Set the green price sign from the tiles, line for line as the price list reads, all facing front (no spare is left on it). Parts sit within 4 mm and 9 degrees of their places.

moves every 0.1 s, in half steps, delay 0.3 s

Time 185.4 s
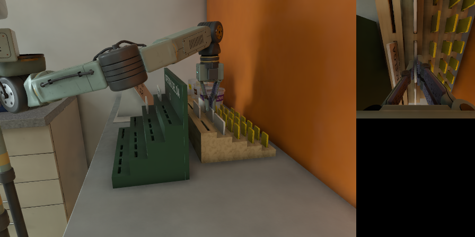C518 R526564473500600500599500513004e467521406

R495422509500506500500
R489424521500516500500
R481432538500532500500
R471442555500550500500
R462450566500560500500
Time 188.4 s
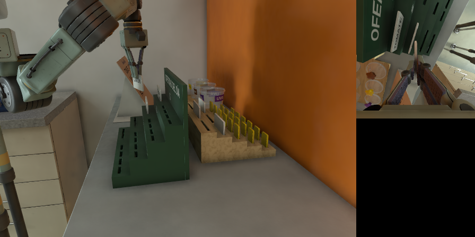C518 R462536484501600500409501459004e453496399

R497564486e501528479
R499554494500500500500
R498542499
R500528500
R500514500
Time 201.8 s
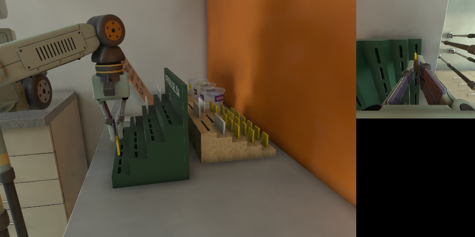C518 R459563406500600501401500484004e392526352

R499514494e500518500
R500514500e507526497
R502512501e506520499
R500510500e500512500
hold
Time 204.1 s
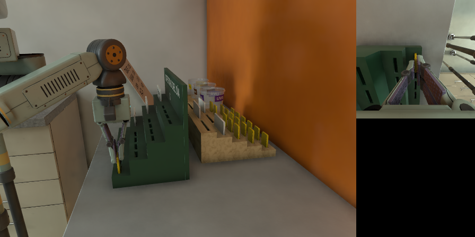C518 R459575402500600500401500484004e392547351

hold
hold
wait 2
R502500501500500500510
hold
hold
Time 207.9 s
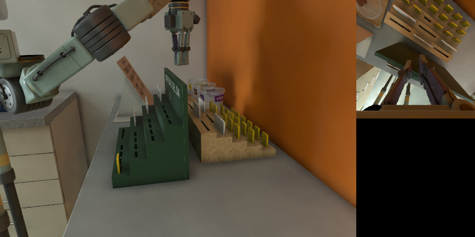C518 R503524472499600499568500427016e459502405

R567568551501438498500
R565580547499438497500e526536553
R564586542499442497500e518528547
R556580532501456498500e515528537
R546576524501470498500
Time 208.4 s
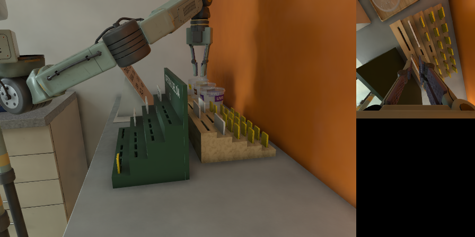C518 R520537488499600500597501477016e469509422

R533562516501484498500
R521546508
R511532502
R504526500
R500516500
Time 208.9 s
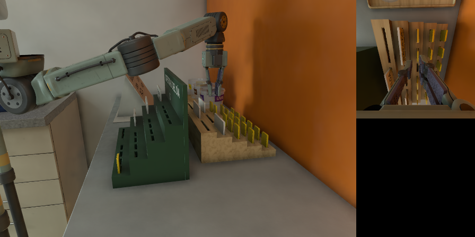C518 R533557496499600499599501514016e473517433

hold
hold
hold
hold
hold
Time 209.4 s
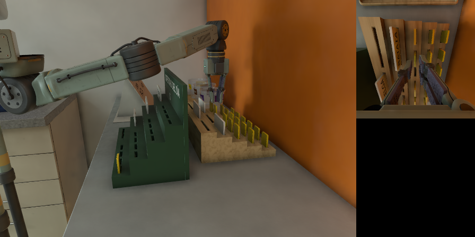C518 R535562497500600499599501514016e474520433

R500498500
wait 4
Re494480499
Re489464498
Re488462500
hold
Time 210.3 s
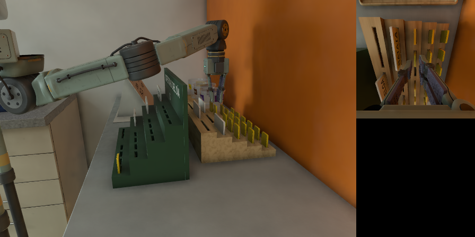C518 R535562497500600500599500513016e474520433

hold
hold
R498510499
R498520499501500498500
R498526499
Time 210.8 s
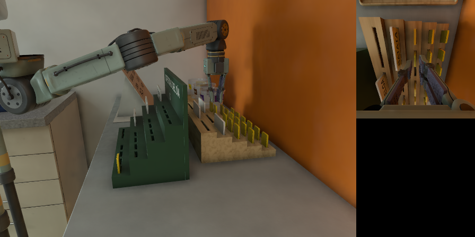C518 R535562497500600500599500513016e472513433

R499526502
R500520500
R500514500
R500508500
hold
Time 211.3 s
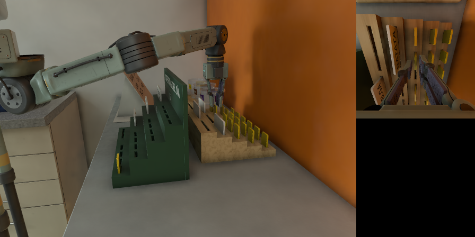C518 R534567497500600500599500513016e473515431

hold
hold
R500500500500500500484
hold
hold
hold
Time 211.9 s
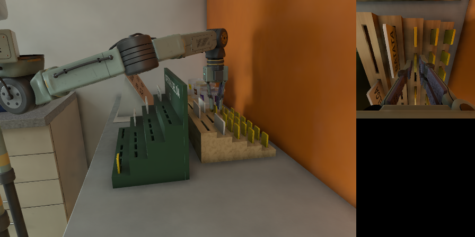C518 R534569497500600500599500513016e473516431

hold
hold
hold
hold
R500498500
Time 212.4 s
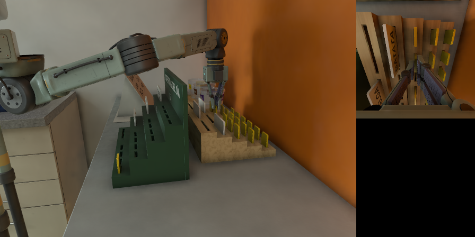C518 R534569497500600500599500513004e473516431

R500494500
R500484500
R500470500
R500452500
R500430500
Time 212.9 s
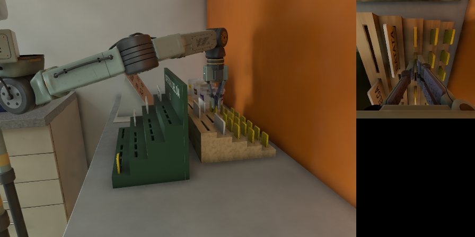C518 R534568496500600500599500513004e473516431

R499438502
R497466501
R480482509500508500500
R449472525500518500500
R420454538500532500500e480456487
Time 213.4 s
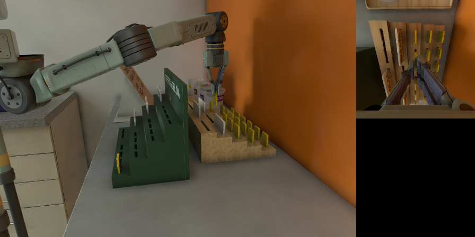C518 R534554497501600500599499513004e471510433

R404450537499548502500e477450488
R397450533499560502500e482466484
R402452526501564503500e485478482
R404456518501564503500e490486482
R404458507501562503500e494492480
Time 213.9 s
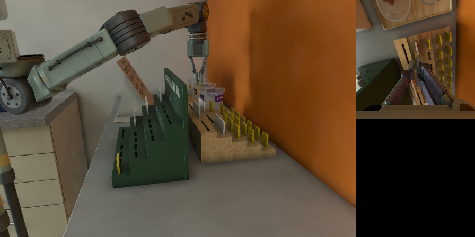C518 R516545504501600500599499484004e467502431

R406460496501562503500e491492473
R411464485501562503500e488492469
R414468473499564502500e484492462
R420474458499564502500e477486450
R429480444501564503500e479496442
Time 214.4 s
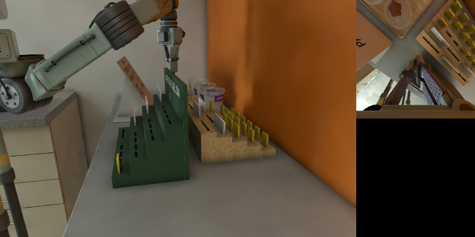C518 R493534507501600500577499437004e464497424

R436488432501564503500e472498431
R448498424501562503500
R457502417499564502500e450490417
R465508412499564502500e461514419
R472514412501562503500e459524421
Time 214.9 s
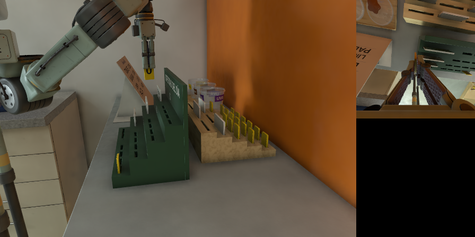C518 R471528493501600500524500403004e458495410

R478522409500564504500e454528418
R483524410499562502500e448528424
R488528406499562502500e442534422
R490530407499562502500e427524424
R492536406499564502500e406508428
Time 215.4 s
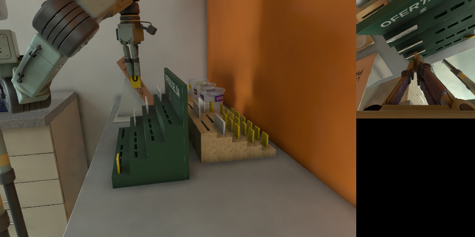C518 R463532469500600500466500406004e445498388

R493540404500564500500
R494544403500560500500
R495550401497560501500
R494556403497560501500
R494560407498556499500
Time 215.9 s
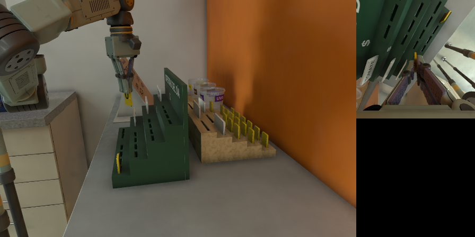C518 R460541444500600501419501441004e423504367

R491558419500540500500
R489554434500520500500
R490546456
R494532480
R499528494
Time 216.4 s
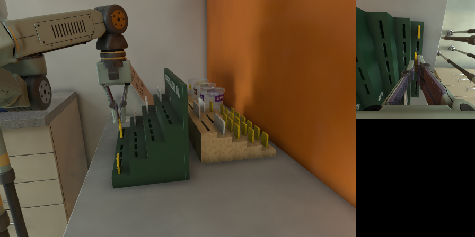C518 R458557420500600501401500483004e399513356

R500534500
R500538500e503524495
R502528501
R502516501
hold
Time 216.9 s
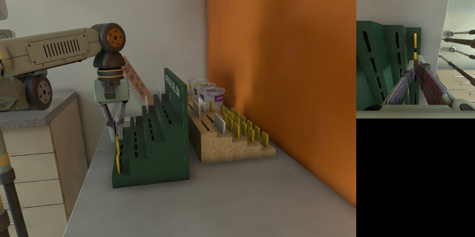C518 R457567415500600500401500484004e393519354

hold
hold
R500502500
R500504500
R498508499
R500510500
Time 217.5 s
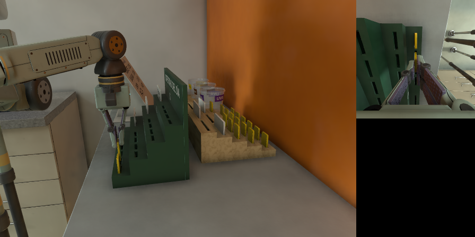C518 R457570415500600500401500484004e393522353

R500510500
R500510500
R500512500
R500512500
R500510500
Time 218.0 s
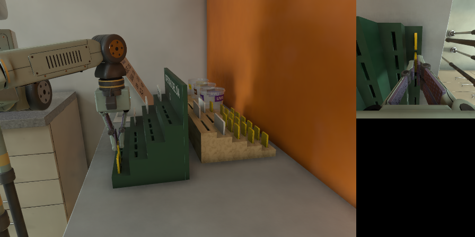C518 R457572415500600500401500484004e393523353

R500510500
R500510500
R500512500
R500510500
R500500500
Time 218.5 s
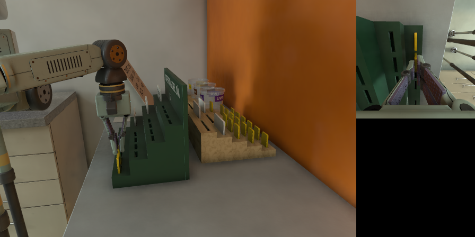C518 R457575415500600500401500484004e393524352

hold
hold
hold
hold
hold
R500500500500502500510
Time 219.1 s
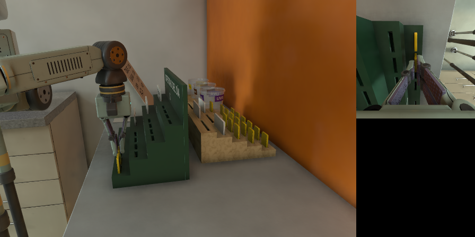C518 R457576415500600500401500484004e393525352

hold
hold
hold
hold
R500496500
R500490500
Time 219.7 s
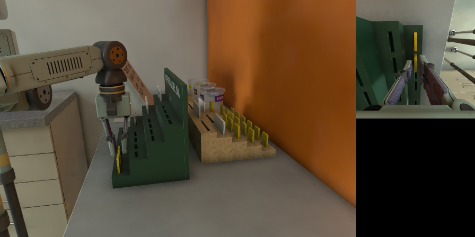C518 R457576415500600500401500485016e393525352

R500476500
R500458500500498500500
R502434501500490500500
R502414504500480500500e499444513
R505398508500462500500e505434519
R510386514500446500500
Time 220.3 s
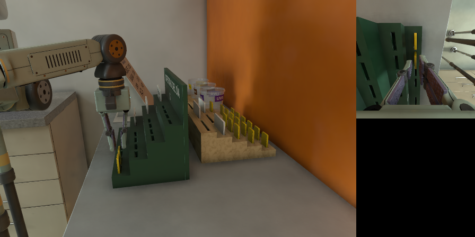C518 R457570415500600500401500484016e393522353

R519388523499438502500
R528394534499436502500
R543410545500436500500
R554426554502436501500
R565446562499434502500
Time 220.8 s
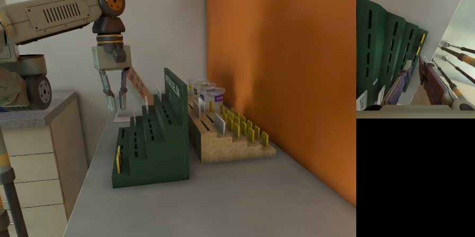C518 R459543418501600500414500448016e398509357

R573464564500434500500
R581478564500434500500
R583486563500434500500e593496562
R584494559499436497500e575492561
R585496557499434497500e569494564
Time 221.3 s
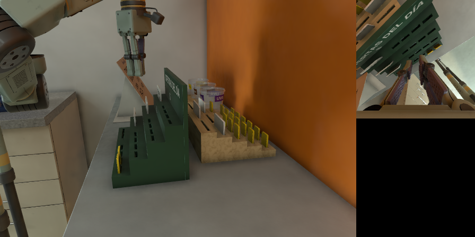C518 R474524433500600500458500409016e424503368

R585498553501434498500e569502566
R587502549501436498500e565506566
R593504548501434498500e560504570
R594506546499434497500e553502575
R593508543499436497500e548502579
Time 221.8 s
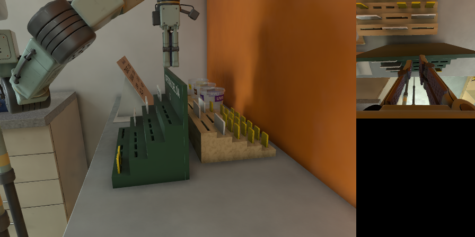C518 R494522447499600500512500401016e446502386

R595512540499436497500e544506581
R599520538500434496500
R598530535500434496500
R599548530499434497500
R591566523499436497500
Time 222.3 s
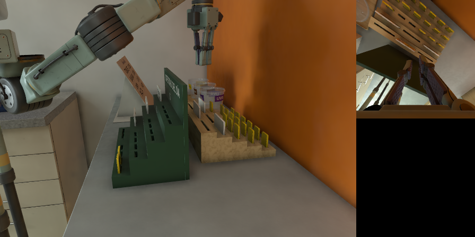C518 R521523460499600500571501429016e461502407

R573590515499436497500
R557608507499436497500
R538610503499446497500
R522602502499458497500
R510586499499478497500
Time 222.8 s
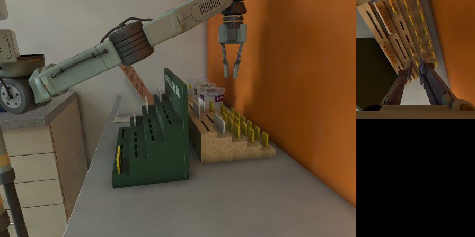C518 R544537467499600500598501482016e470510429

R503568499501494498500
R501550498
R500534500
R500516500
hold
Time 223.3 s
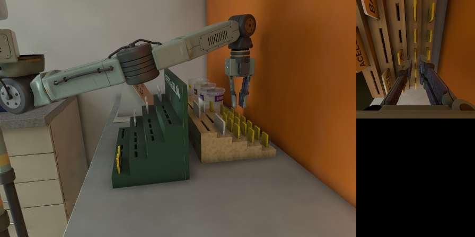C518 R550562468500600500599500513016e473522425

hold
hold
Re497482501
Re493464500
Re492458502
Re491460504
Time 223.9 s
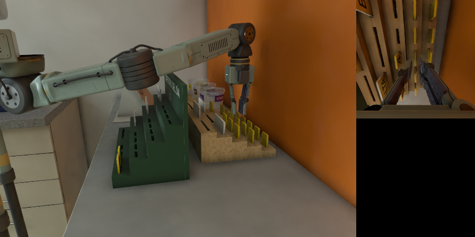C518 R550566468500600500599500512016e474524423

Re490460508
Re489460510
Re490462513
Re492468514
hold
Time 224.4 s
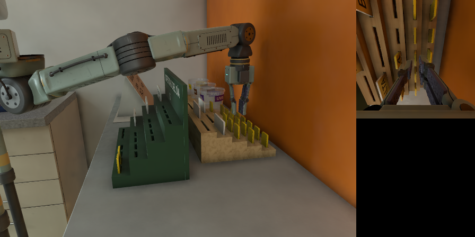C518 R550567468500600500599500512016e471514424

hold
hold
R499512502500498500500
R498522503
R500528504
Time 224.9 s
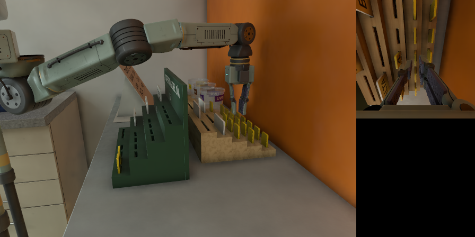C518 R550566468500600500599500512016e469508427

R499526502
R500520500
R501514498
R500510500
R500504500
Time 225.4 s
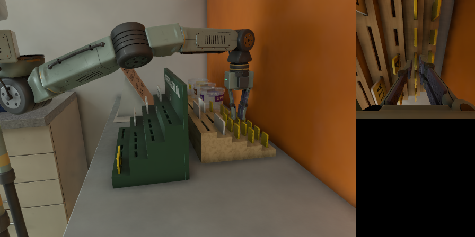C518 R550571468500600500599500513016e470510426

hold
hold
R500500500500500500484
hold
hold
hold
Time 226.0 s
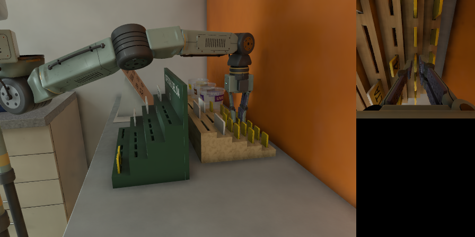C518 R550574468500600500599500513016e470511425

hold
hold
hold
hold
hold
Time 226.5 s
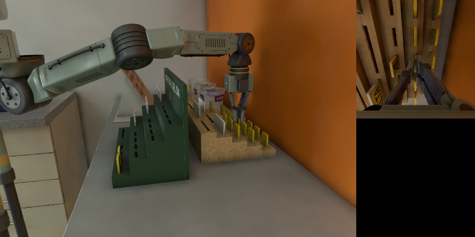C518 R550574468500600500599500513004e470511425

R500496500
R500492500
R500478500
R500462500
R500440500
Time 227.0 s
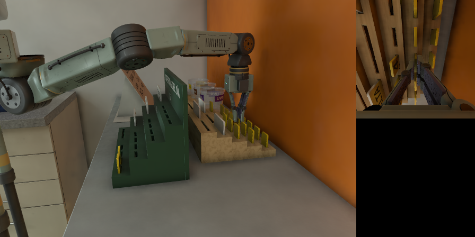C518 R550573468500600500599500513004e470511425

R498424503
R486420515500506500500
R473424528500514500500
R453426546499532502500e485470502
R435424563499548502500e488478497
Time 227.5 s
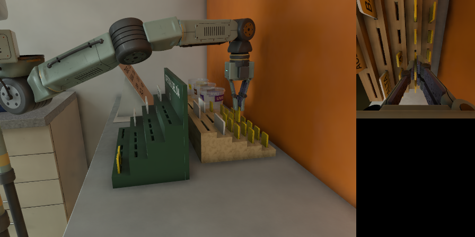C518 R550561468500600500599500513004e469507428

R422430569500558500500e488478493
R416436568500562500500e488480493
R413446561501562503500e490484494
R412452559501562503500e492486498
R408456554501564503500e491488495
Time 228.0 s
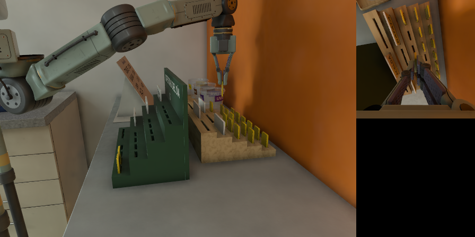C518 R538543480501600500599499486004e465498428

R406460545501562503500e494492491
R402466536501562503500e496496488
R402472529501562503500e492494486
R398478517501564503500e489492479
R396482504499564502500e487492471
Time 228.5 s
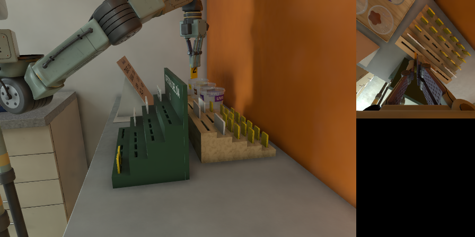C518 R511527497501600500571499429004e462494426

R401490486501562503500e487498459
R403498471501562503500e483500447
R413510451501562503500e482510437
R417518437501564503500e478514425
R431524425500562504500e464508417
